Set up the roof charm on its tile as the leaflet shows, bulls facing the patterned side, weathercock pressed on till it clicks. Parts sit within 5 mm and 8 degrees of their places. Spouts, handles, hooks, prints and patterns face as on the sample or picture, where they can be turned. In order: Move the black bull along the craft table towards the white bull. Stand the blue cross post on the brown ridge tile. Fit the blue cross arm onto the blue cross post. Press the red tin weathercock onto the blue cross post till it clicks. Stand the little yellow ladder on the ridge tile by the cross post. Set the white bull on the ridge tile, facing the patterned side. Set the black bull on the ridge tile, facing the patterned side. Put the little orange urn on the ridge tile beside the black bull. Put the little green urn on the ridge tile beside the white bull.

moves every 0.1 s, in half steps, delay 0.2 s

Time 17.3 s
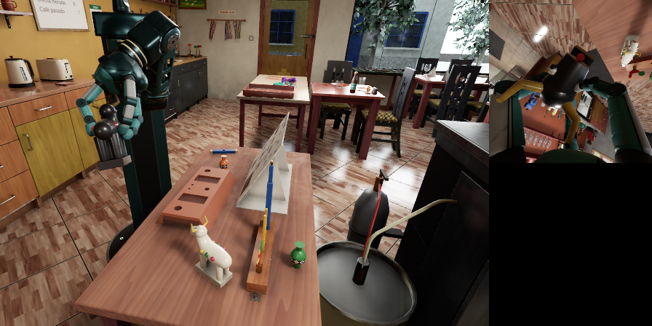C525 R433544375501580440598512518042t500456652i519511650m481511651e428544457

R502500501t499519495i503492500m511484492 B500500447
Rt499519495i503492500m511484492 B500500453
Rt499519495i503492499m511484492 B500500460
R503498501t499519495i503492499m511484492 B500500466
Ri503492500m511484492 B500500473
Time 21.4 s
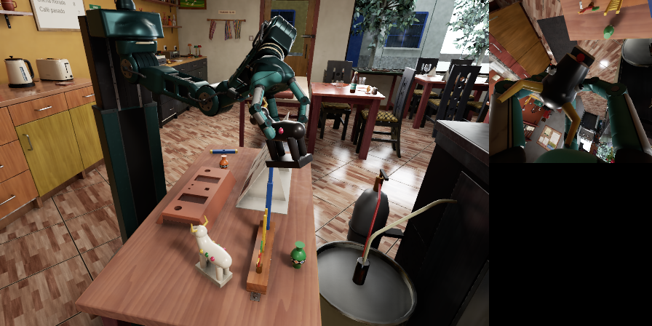C525 R521544382528580447578512561042t500456652i519511650m481511651e478544451

Rt499519495i503492499m511484492 E612498
Rt499519495i503492500m511484492 E634498
Rt499519495i503492500m511484492 E643498
Rt499519495i503492500m511484492 E637498
Ri503492500m511484492 E619498
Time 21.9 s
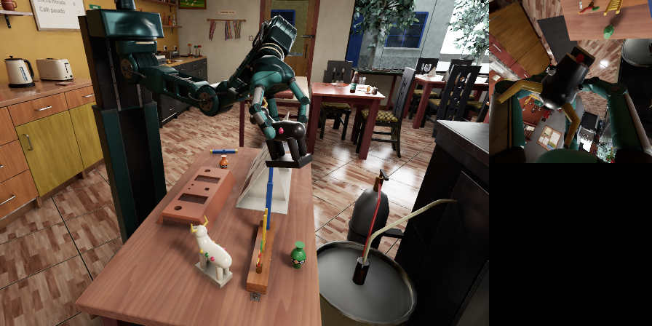C525 R521544382528580447578512561042t500456652i519511649m481511651e478544450

Rt499519495i503492499m511484492 E589499
Rt499519495i503492499m511484492 E553499
Rt499519495i503492499m511484492
Rt499519495i503492500m511484492
Rt499519495i503492500m511484492
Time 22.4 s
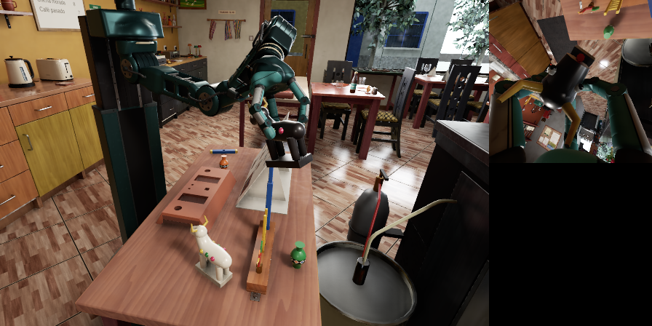C525 R521544382528580447578512561042t500456652i519511649m481511651e478544450

Rt499519495i503492500m511484492
Rt499519495i503492499m511484492
Rt499519495i503492499m511484492
R498498498t499519495i503492499m511484492
R488498490498502502500t499519495i503492500m511484492
